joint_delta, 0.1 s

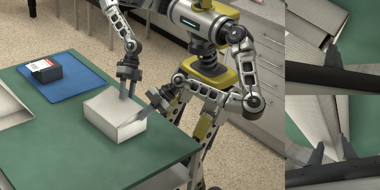R joints 108 23 -126 117 52 -40 19, 441 -3 105, 44 37 -82, -88 -2 -48, 44. L joints 42 50 -64 126 23 -66 82, 461 125 86, 68 -25 -69, -1 94 -35, 0. Torso joints 399. Base. Camera 1344 1138 1093, -55 -63 -56, -77 63 4

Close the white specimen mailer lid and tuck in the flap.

R547447491457722494399508 L498496495492500498498500 B500500500
